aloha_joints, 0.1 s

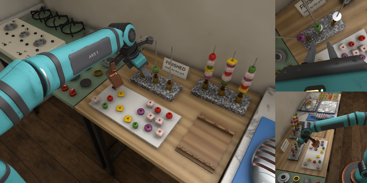R joints -5 -3 107 -12 57 -148, 695 14 132, 34 -14 -93, -39 -92 0, 37. Camera 120 -371 737, 55 41 -73, 54 -84 -6
[-0.083, -0.048, 1.873, -0.205, 0.991, -2.578, 0.34]

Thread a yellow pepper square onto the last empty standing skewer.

[-0.212, -0.083, 1.951, -0.338, 1.070, -2.074, 0.37]
